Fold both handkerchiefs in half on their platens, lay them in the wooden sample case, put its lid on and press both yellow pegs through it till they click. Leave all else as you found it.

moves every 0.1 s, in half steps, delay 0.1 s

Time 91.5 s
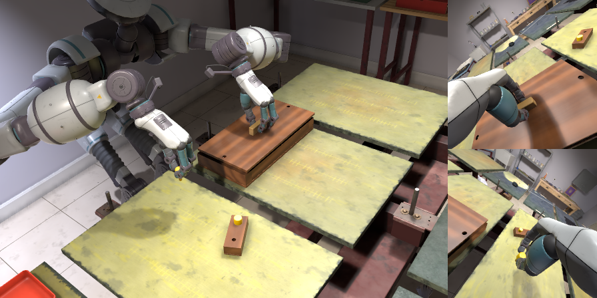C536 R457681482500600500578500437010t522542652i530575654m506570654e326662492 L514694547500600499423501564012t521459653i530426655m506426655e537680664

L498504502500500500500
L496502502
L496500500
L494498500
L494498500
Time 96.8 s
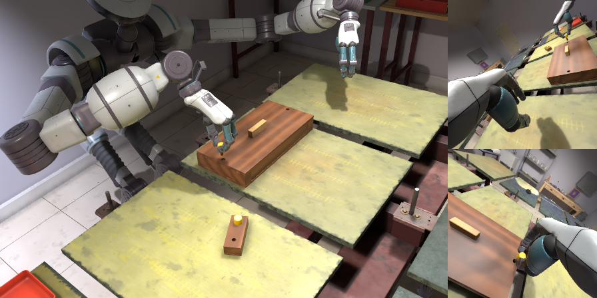C536 R484687516501600500578500437010t521542652i530575654m506570654e360662489 L594681607498597474507526596038t521471653i530413655m506413655e535683722

R500516500
R500520498498500498500e490504499
R502520500 L500500500
R500518500
R500518500
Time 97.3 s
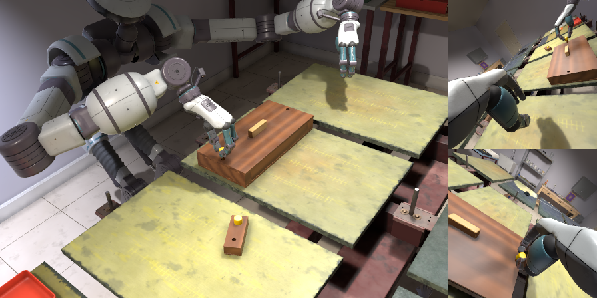C536 R485692516504600497577495437010t521542652i530575654m506570654e357663489 L593681607498597474507526596038t521471653i530413655m506413655e535683722

R500518500
R500526500t501514496i499490497 L500500500
R500534498t501516495i499489496m500494498
R502544498t502519494m500493498
R502552498i500489497
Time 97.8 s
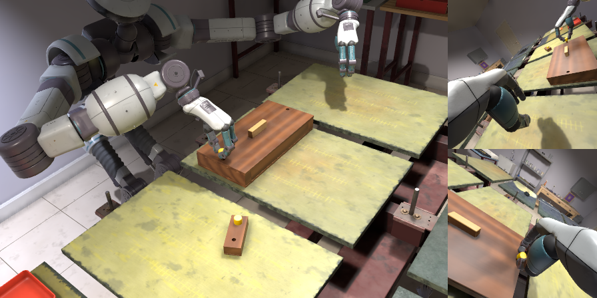C536 R484693516506600496577493437009t521542652i530575653m505570654e357665489 L593680607498597474507526596038t521471653i530413655m506413655e535683722

R502552498
R502530498
Rt502510497
R502524498
R502512498
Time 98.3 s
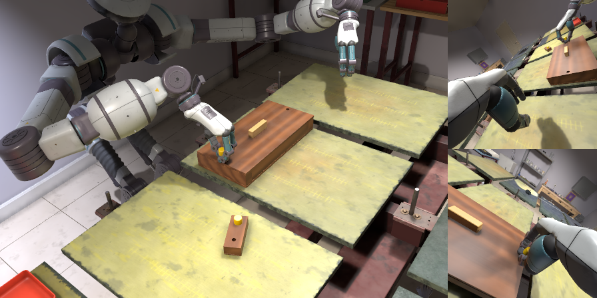C536 R484697516505600497577494437000t521552649i530569652m505566653e356667489 L593680607498597474507526596038t521471653i530413655m506413655e535683722

R502500498t502510497i499493498m501496499
R502498498
hold
Rt501505499i500496499m500497499
hold
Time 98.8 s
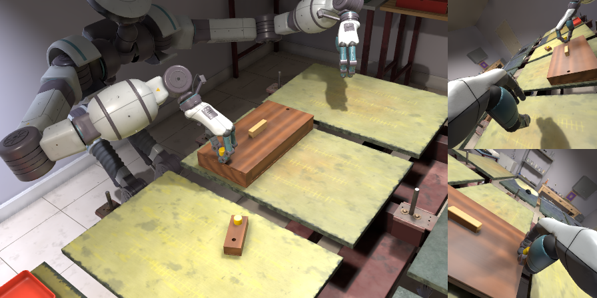C536 R484697516504600497577495437000t522552650i530570653m506566653e357667489 L593680607498597474507526596038t521471653i530413655m506413655e535683722

hold
R500498502t501506498i500495498
R500496502e498490500
R500496504t500507498
R498498506
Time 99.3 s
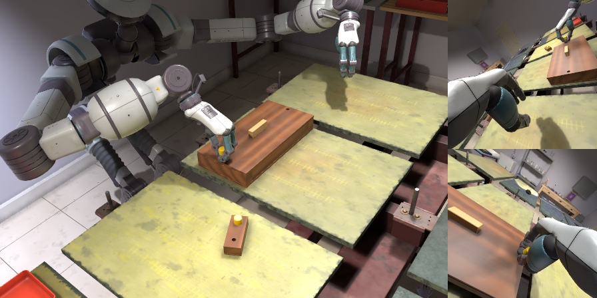C536 R484696516504600497577495437000t522551650i530570653m506566653e357666489 L593680607498597474507526596038t521471653i530413655m506413655e535683722

R498504506
R500504502
hold
R500502500i499495499
R500502500
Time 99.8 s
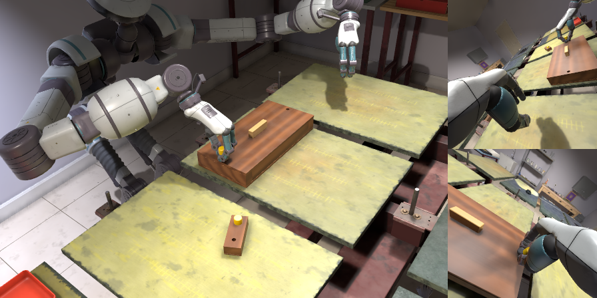C536 R484697517504600497577495437000t522552651i530570653m506566653e357666489 L593681607498597474507526596038t521471653i530413655m506413655e535683722

hold
hold
R502502498t500504499i500497499m500498499
R504502498t501500500i501500500m500499500
R504502498t500499500i500501500m500501500
R504502498
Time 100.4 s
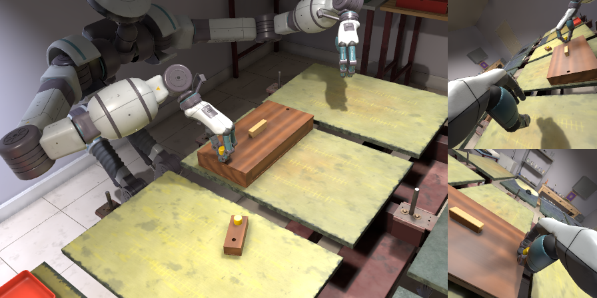C536 R485697517504600497577495437000t522551651i530571654m505567654e357666489 L593680607498597474507526596038t521471653i530413655m506413655e535683722

R504502498t500499500i499501500m500502500
Ri500502500
R502502498t500498500i500503500m500503500
Rt501498500i500503500m500503500
Rt501498500
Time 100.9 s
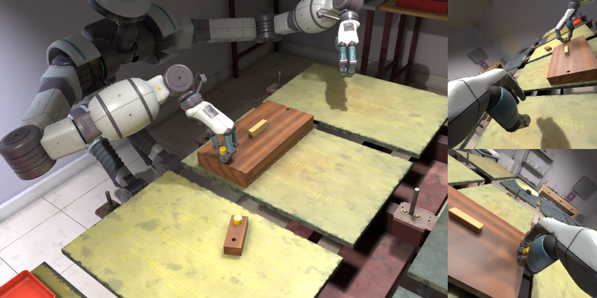C536 R485697516504600497577495437003t521549651i530574654m505569654e358666489 L593680607498597474507526596038t521471653i530413655m506413655e535683722

Rt501498500i500501500m500502500
hold
hold
Rm501500499
hold
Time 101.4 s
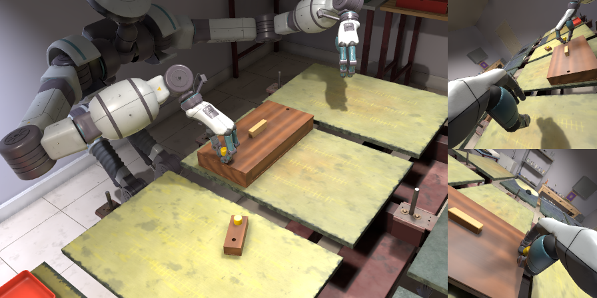C536 R485697516504600497577495437006t522548651i530576654m505572653e358666489 L593680607498597474507526596038t521471653i530413655m506413655e535683722

R500500500i500499499m500499499
R498498502m500499500
R494498504
R490498505i499499500
R490500503t500501500
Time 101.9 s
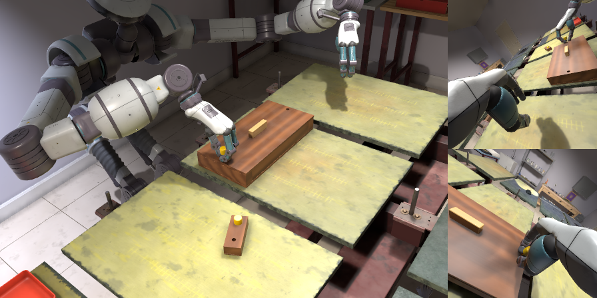C536 R484697517504600497577495437005t522547651i530575653m506571653e357666489 L593681607498597474507526596038t521471653i530413655m506413655e535683722

R496504502m500499501
R500506500
R502506500i500499500
Rt500501500
R502508500
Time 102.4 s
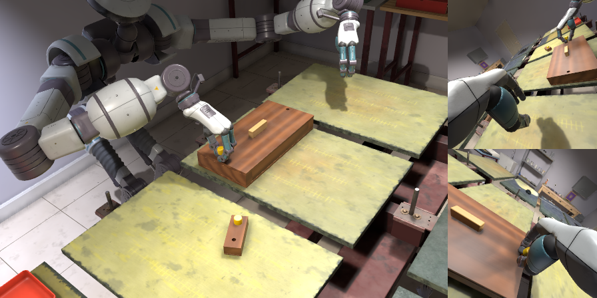C536 R483697517504600497577495437004t522548651i529574653m506570654e356666489 L593680607498597474507526596038t521471653i530413655m506413655e535683722

Rm499501500
Ri501499501
hold
hold
hold
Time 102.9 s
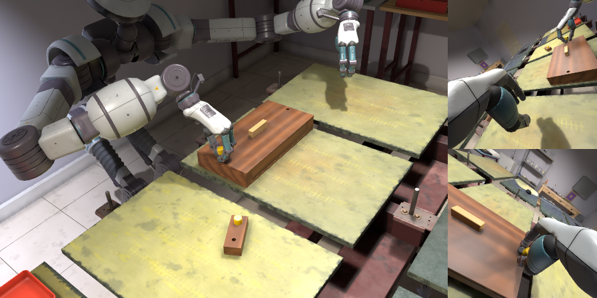C536 R483697517504600497577495437003t522548651i530574654m505570654e356666489 L593680607498597474507526596038t521471653i530413655m506413655e535683722

R502512498i500500499m501500499
R504514498
R506516498i499500499
hold
R506512498i499500500
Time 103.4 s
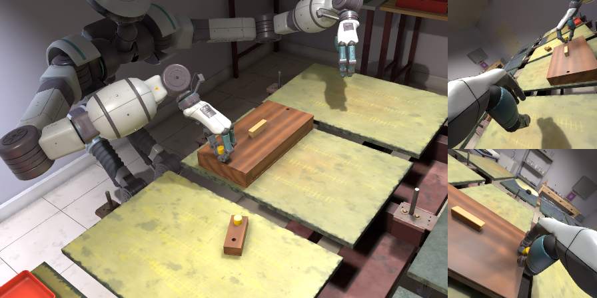C536 R484697517505600497577495437004t521548651i530574653m506570653e356666489 L593680607498597474507526596038t521471653i530413655m506413655e535683722

R506508496
R506506496t502501501i500501500m500500501
R506504494t503502501
R506504494t503502500
R506506494
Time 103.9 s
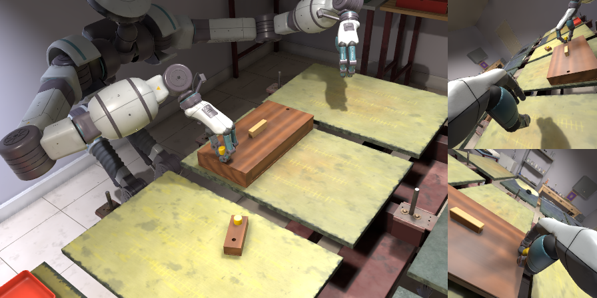C536 R485697517504600497578495437004t522548652i529575653m506570654e357666489 L593680607498597474507526596038t521471653i530413655m506413655e535683722

hold
R504504496i500499500
hold
hold
Rt500500499
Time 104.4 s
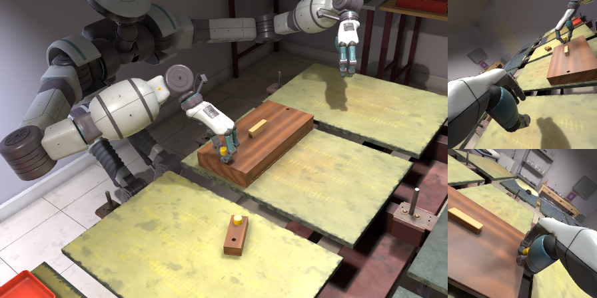C536 R486697516504600497577495437003t523549651i529574653m506570654e358666489 L593680607498597474507526596038t521471653i530413655m506413655e535683722

hold
hold
Rt499500500
Ri501499500
Rm499501499
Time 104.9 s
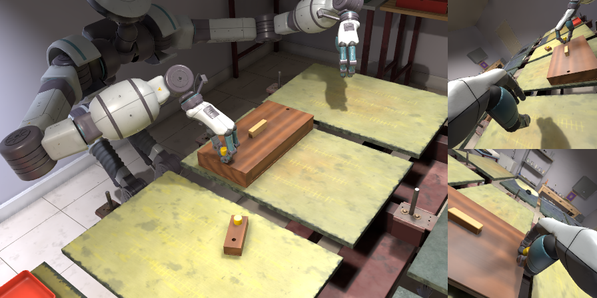C536 R486697516504600497577495437003t523549650i530574653m506570654e358666489 L593680607498597474507526596038t521471653i530413655m506413655e535683722

hold
Rt498499501
Rm500500501
R500502498i499501500
R500494498
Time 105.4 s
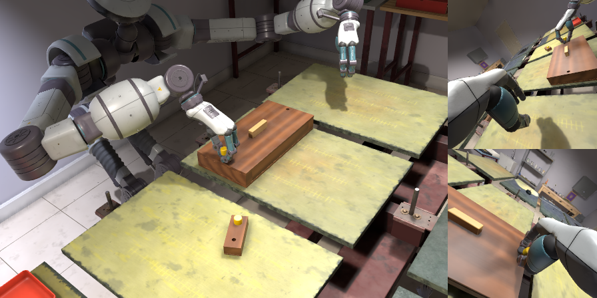C536 R486697516504600497577495437002t523549651i530573653m505571653e358666489 L593680607498597474507526596038t521471653i530413655m506413655e535683722

R500484496t498498500
R493472487t500499500m501500500
R484466475e478480500
R468478451
R455494430t501501500m500499499
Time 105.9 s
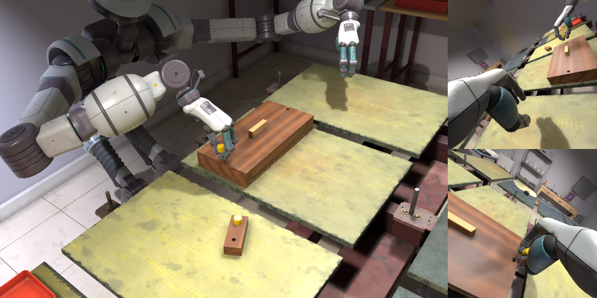C536 R483691512504600497577495437005t521548651i530574653m506571654e356664489 L593681607498597474507526596038t521471653i530413655m506413655e535683722

R447506416
R443512409e417506507
R441514407e417506509
R441512409e425506512
R443516411e429506514
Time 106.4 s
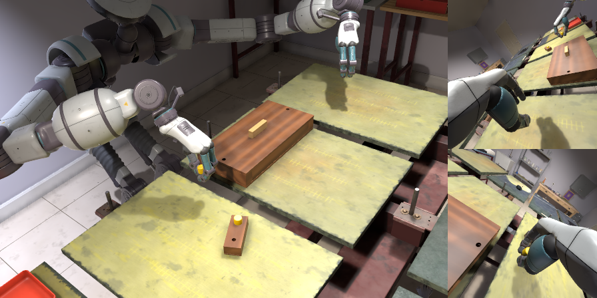C536 R469693488504600497578495437003t522548651i530574653m506570653e336665490 L593681607498597474507526596038t521471653i530413655m506413655e535684722

R447516416i500499500
R454526428
R463532439m500501501
R470534447
R474536454
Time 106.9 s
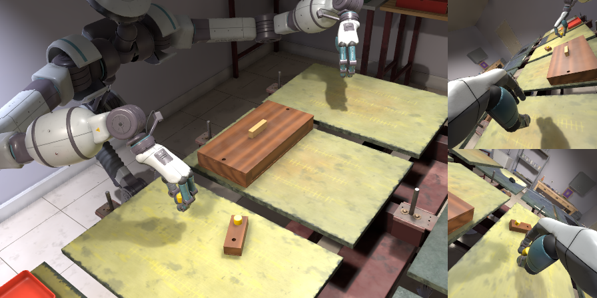C536 R456700468504600497578495437003t522548651i530574654m506570653e321668493 L593681607498597474507526596038t521471653i530413655m506413655e535683723

R473538460
R475536462
R480526470
R489516481
R497508490
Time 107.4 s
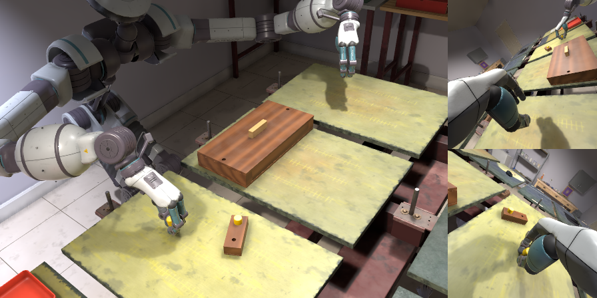C536 R450708458504600497577495437003t522548651i530574654m505571654e314670495 L593680607498597474507526596038t521471653i530413655m506413655e535683723

R498504496
Rm500499499
hold
Ri501500500
R500502500
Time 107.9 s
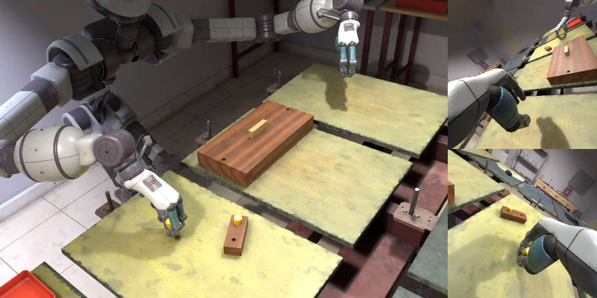C536 R450709457504600497577495437003t522548651i530574653m505570653e314670495 L593680607498597474507526596038t521471653i530413655m506413655e535683722

hold
Ri500501500
Ri499500500
Ri499500500
hold
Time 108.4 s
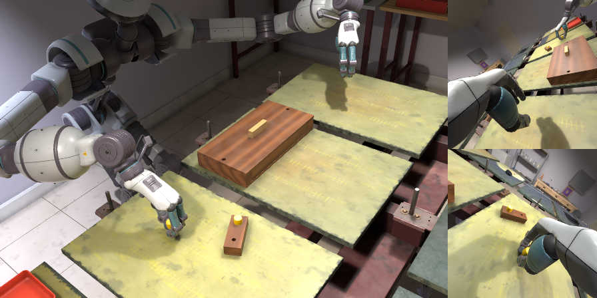C536 R450709457504600497577495437003t522548651i530574654m505570653e314670495 L593681607498597474507526596038t521471653i530413655m506413655e535683722

hold
Rt500496501i500506502m500499499
Rt499480505i499522505m501489487
Rt499458505i495538503m502481464
Rt500451501i494545498m503486453
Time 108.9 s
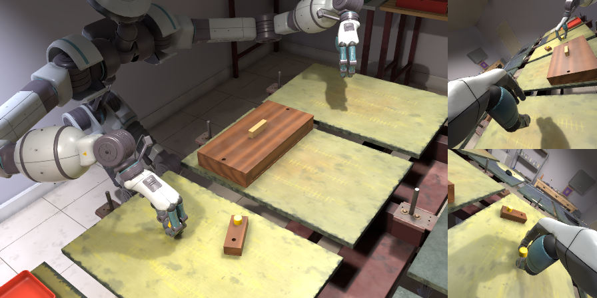C536 R450709457504600497577495437027t521529656i528596658m507557637e314670495 L593681607498597474507526596038t521471653i530413655m506413655e535683722

Rt500457496i493533495m502497457
Rm501503475
Ri498506498
hold
hold
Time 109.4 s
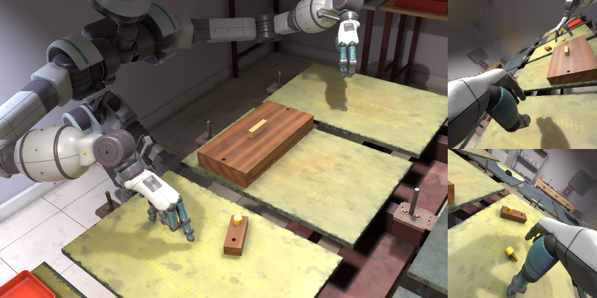C536 R450709457504600497577495437085t521487652i522629653m509554593e314670495 L593681607498597474507526596038t521471653i530413655m506413655e535683722

hold
R502498502498502502500t500506501i500499500
R504498504496504506500t500509501i500496501
R508498507493508509500t500511501i500493502e523492492
R509498507491510513500t500511500i500491501
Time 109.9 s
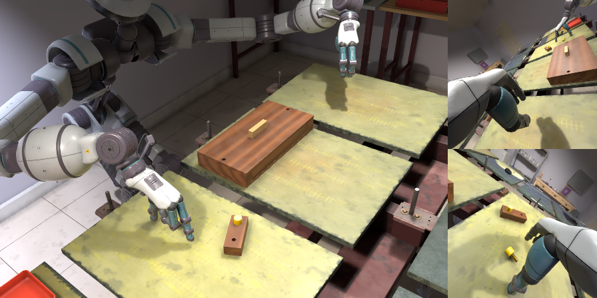C536 R450709458502600495576495435077t521493653i522627653m509554593e315670495 L593680607498597474507526596038t521471653i530413655m506413655e535683722

R509498509489512517500t500511500i500489501
R511498511488512519500t500511500i500490500
R511498511488514519500t500511500i500490500
R511496511489514517500t500511500i500490500
R511496511489512517500t500511500i500489500
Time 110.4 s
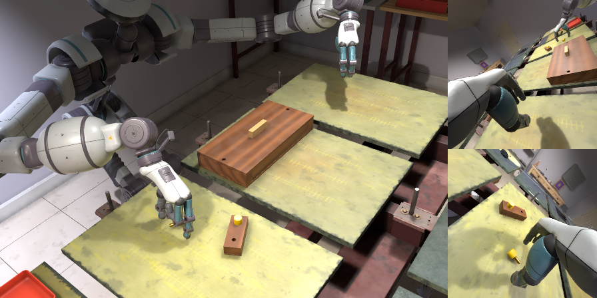C536 R452708460485598485568499427052t521510653i522610655m509554593e326669492 L593681607498597474507526596038t521471653i530413655m506413655e535683722

R511498511488512519500t500511500i500489500
R511500509488514519500t500509500i500489500
R513500509488514519500t500508500i500489500
R513498509488514519500t500499500i500498500e557488492
R511498509486512519500t501506499i501492499m500500498
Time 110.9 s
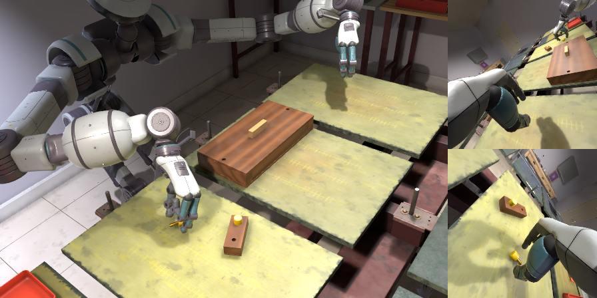C536 R454708462467592478559502419029t521525653i522593655m509554593e340668489 L593681607498597474507526596038t521471653i530413655m506413655e535683722

R511498509486512519500t500499500i500497500m499500500
R511500511488514519500t500503500i500496500
R511500509489514517500t500505499i500494499m500500499
R511502507489512517500t500500501i500499500m500500501
R508504507491510515500t500502500i500497500m501500500
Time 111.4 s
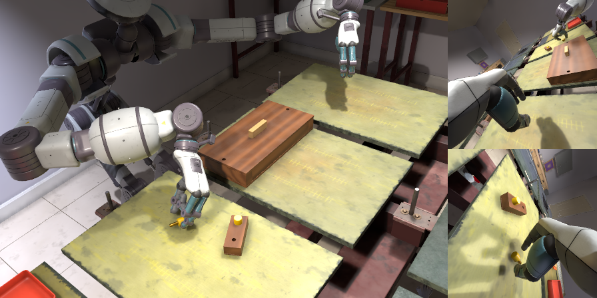C536 R456707464450583473548500412022t522528652i522587654m508554592e355666489 L593681607498597474507526596038t521471653i530413655m506413655e535683722

R506506506495506512500t500498501i500503501m500500501
R504510502498504506500
R502514500
R500516500
R500514500
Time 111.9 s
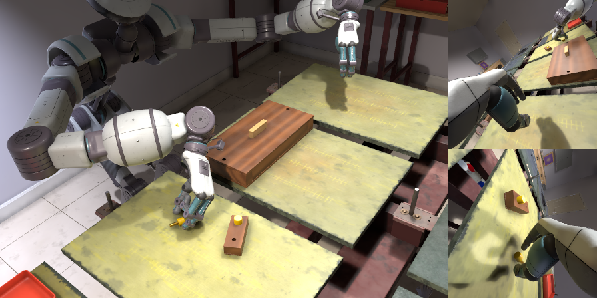C536 R457709465443578473544500410025t522526653i523589655m508554593e362667489 L593681607498597474507526596038t521471653i530413655m506413655e535683722

R500510500
hold
R500502500
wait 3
Ri499500500
hold
hold
Rt500505500i501495500
Rt500506500i501494500
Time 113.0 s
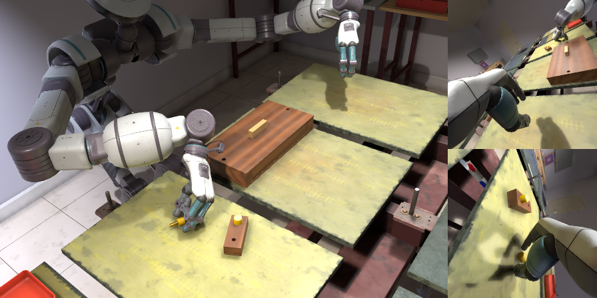C536 R457711465443578473544500410025t522526654i522590655m508554593e362668489 L593681607498597474507526596038t521471653i530413655m506413655e535683722

Rt500506500i501494500
Rt500505500i501494500
Rt500505500i501494500
Rt500504500i501493500
Rt500505500i501493500
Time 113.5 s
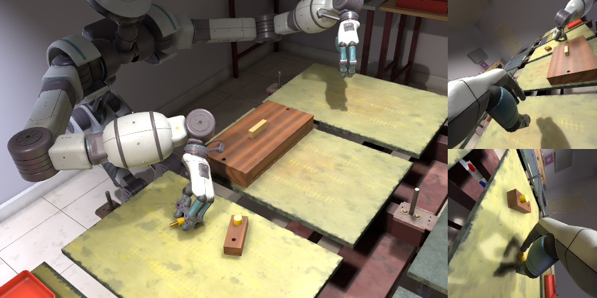C536 R457711465444578473544500410012t522535654i523581655m508554593e362668489 L593681607498597474507526596038t521471653i530413655m506413655e535683722

Rt500505500i501493500
Rt500505500i501492500
Rt499501500i500496499
Rt500507498i501489497m500500499
Rt501515495i502484494m500499496
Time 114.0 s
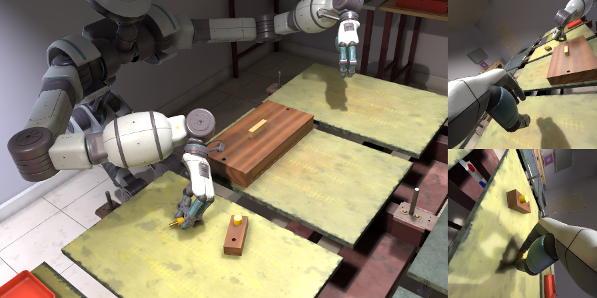C536 R457711465444578473544500410006t521538654i523576656m508554593e362668489 L593681607498597474507526596038t521471653i530413655m506413655e535683722

Rt502520493i503480492
Rm500500496
R500500500t503520494i504479493m500500496
R500496500m500500496e500490500
R500488500t502517495i503482494m500500496
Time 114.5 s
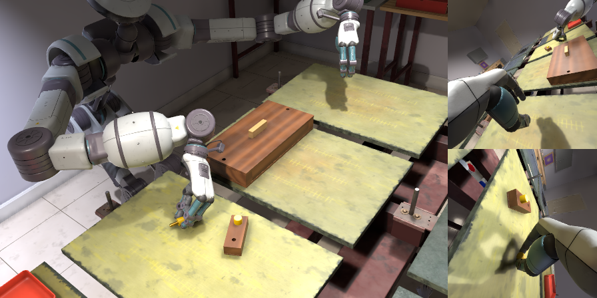C536 R457711465443578473544500410004t521540653i524575655m508554587e362668489 L593681607498597474507526596038t521471653i530413655m506413655e535683722

R500478500t502511497i501488496m500500496
R498468500t502510498i501490497m500500496
R500454500m500500496
R500452500m500501497
R500460502
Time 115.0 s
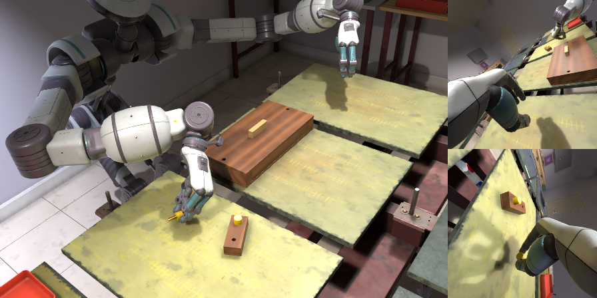C536 R457704465444578473544500410005t521539654i524575655m509554581e362664489 L593681607498597474507526596038t521471653i530413655m506413655e535683722

R502462504500500498500e498476500
R504454506502500494500e494458502
R507454515507500489500e488450503
R510464525512500479500t502511497i501489497m500501499e478460502
R512480531514498473500i501490497e476478502
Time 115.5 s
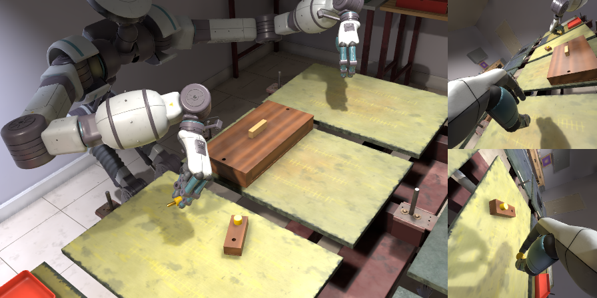C536 R458692467447581474544500410005t522539654i524575655m509555579e361656489 L594680607498597474507526596038t521471653i530413655m506413655e535683722

R516486531514498471500t502512497i501488497
R517488533516498469500t502514496i502486496
R513498535518500469500t502516495i502484495
R515490533516500469500t503518494i503482494
R515490535516498469500t503519494i504480493
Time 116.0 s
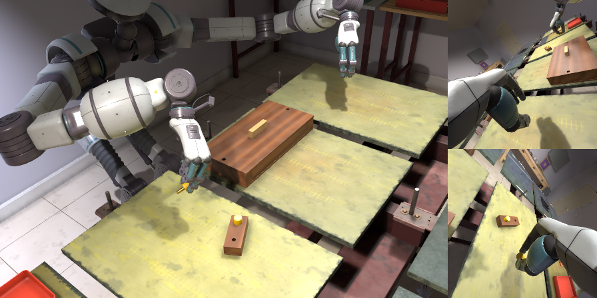C536 R463689477471595487545501411005t522540653i524575656m509556578e354655489 L593681607498597474507526596038t521471653i530413655m506413655e535683723

R515490535516498469500t503520494
R515492533516498469500i503479493e466508501
R515494533516498469500e464516501
R515492533519498467500e466528501
R515494533519498467500
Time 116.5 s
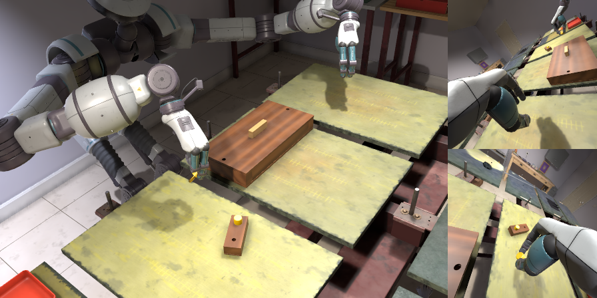C536 R469687487499600501547501412005t522540653i524575656m509556578e345659489 L593681607498597474507526596038t521471653i530413655m506413655e535683722

R515494533516498469500
R515492535516500469500
R515494535516500469500
R515496533516498469500
R515496533516498469500
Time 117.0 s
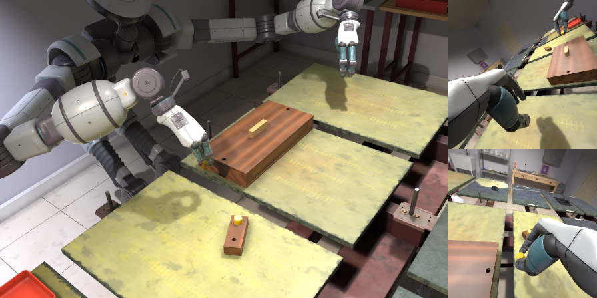C536 R474684497528595517548501413005t522540653i524575656m509556578e336665490 L593680607498597474507526596038t521471653i530413655m506413655e535683722

R515496533517498467500
R515496535517498467500
R515496533518498469500
R517498535518498469500e469514508
R515502533516498471500
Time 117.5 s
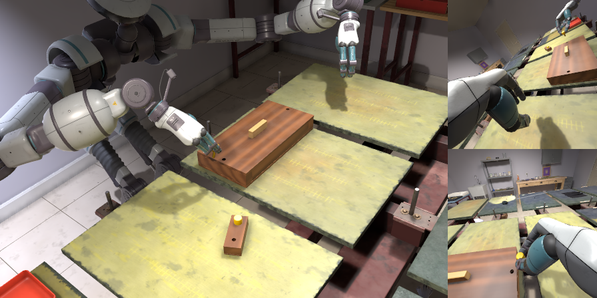C536 R479682507552579531550501414005t522540653i524575656m509556578e327671492 L593680607498597474507526596038t521471653i530413655m506413655e535683722

R512508527512498475500
R510520521510498481500
R507530511507500489500t503517495i503483494
R502530504t502515496i502485495
R500522500500500498500t502510497i502490497
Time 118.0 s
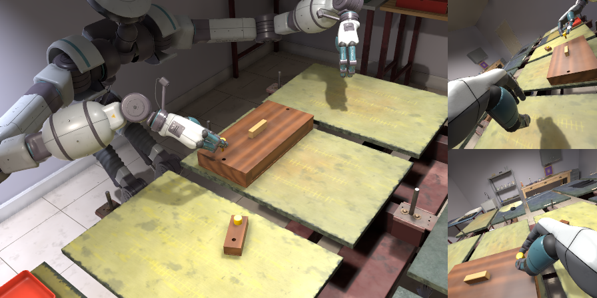C536 R483685514566564540552500414005t522540653i524575656m509556578e322675493 L593681607498597474507526596038t521471653i530413655m506413655e535683722

R500512500
R500506500
Ri501490497
hold
hold
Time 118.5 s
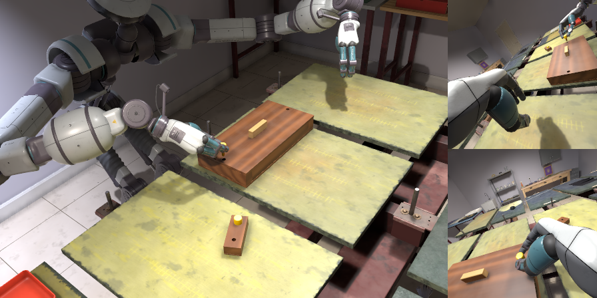C536 R483689514567563540552500414006t522539653i524575656m509556578e321677493 L593681607498597474507526596038t521471653i530413655m506413655e535683722

hold
R500504498
R500506496
R500510496
R500514496
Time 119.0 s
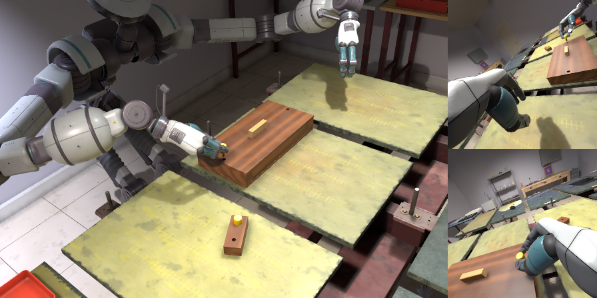C536 R483689514567563540552500414006t522539653i524575656m509556578e321677493 L593681607498597474507526596038t521471653i530413655m506413655e535683722

R500516498
R500516498
R500518500
R500518500
R500514500
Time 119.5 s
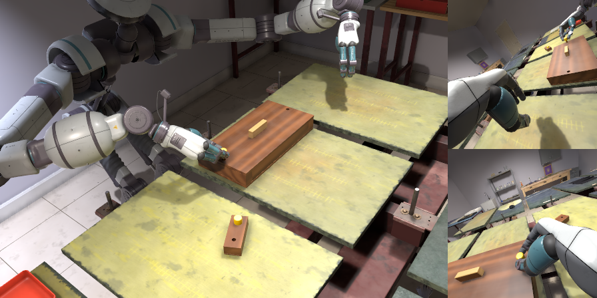C536 R483694513567563540552500414006t522539653i524575656m509556578e321678494 L593681607498597474507526596038t521471653i530413655m506413655e535683722

R500510500
Rt501511497i502489497
R500506500t500513497i502487496
Rt500515496i502485495
Rt500517495i502483494
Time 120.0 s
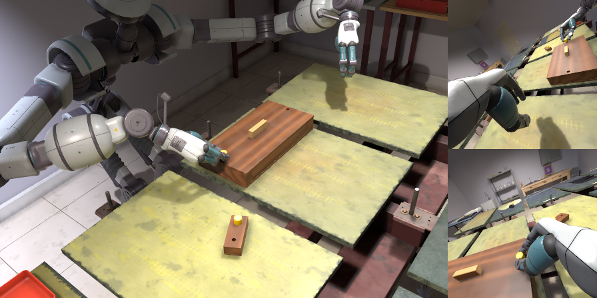C536 R483695513567563540552500414005t523540653i524575655m509556578e320679494 L593680607498597474507526596038t521471653i530413655m506413655e535683722

R502506500t501519494i503481494
Rt501520493i503480493
hold
Rt501520494
Rt501523493i504476492
